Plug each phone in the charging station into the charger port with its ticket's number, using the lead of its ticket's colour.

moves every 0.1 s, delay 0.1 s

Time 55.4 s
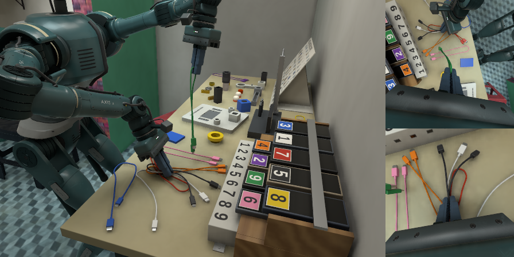C527 R482625420545588485468500405005e416547374 L499561459486598488439501579003e475525532

L497504519505515493500
L496507522504513493500
L494510524503510494500
L492514526503508495500e506499530
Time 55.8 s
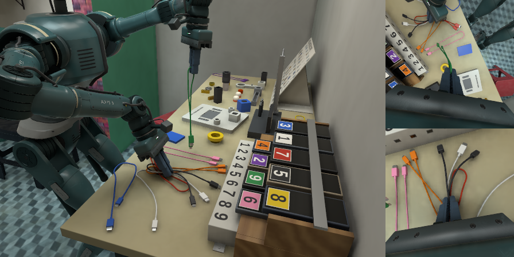C527 R482625420545588485468500405005e416547374 L498563469495600497456501590003e477523539

L491518529502506497500e506501533
L490520531501505498500
L488524534501503499500
L487527536
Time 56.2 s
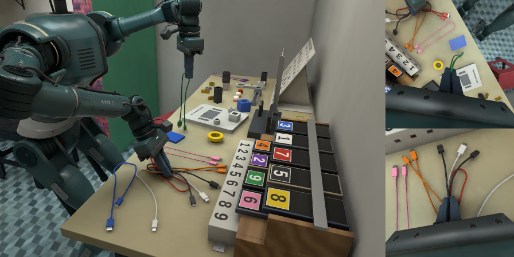C527 R482625420545588485468500405005e416546374 L494571482500600499465501594003e480524554

L486529536
L486531535
L487533534
L487534534
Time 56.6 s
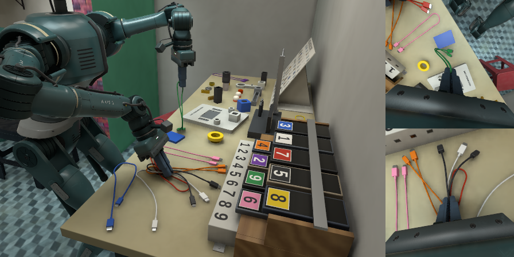C527 R482625420545588485468500405005e416546374 L488585497500600500465500594003e480530571

L488535533
L489535531
L489537528e492514526
L489539527
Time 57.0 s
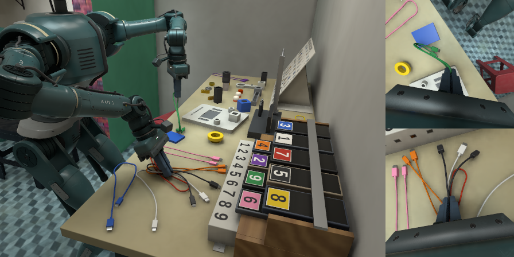C527 R482625420545588485468500405005e416546374 L483600511500600500465500594003e478538585

L491538524
L492536521
L493532518501500499500
L495528514
